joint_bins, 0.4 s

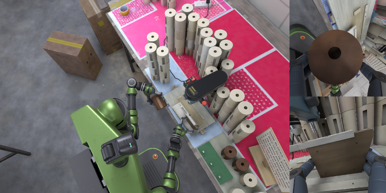R joints -50 -3 76 16 23 82, 513 117 813, 100 7 -2, 6 -99 -14, 77, tips 0 -50 146, 12 48 146, -12 41 145. L joints 59 -2 107 84 -109 126, 377 365 881, 24 -65 -72, 74 -36 58, 74, tips 0 45 145, 12 -48 146, -12 -45 146. Torso joints 582. Base. Camera 153 -191 2319, 10 41 -91, 86 -49 -13

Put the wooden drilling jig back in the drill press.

127 131 120 124 138 129 127 128 128 128 128 128 128 128 128 128 128 128 128 128 128 128 121 128 128 128 128 128 128 128 128 128 128 128 128 128
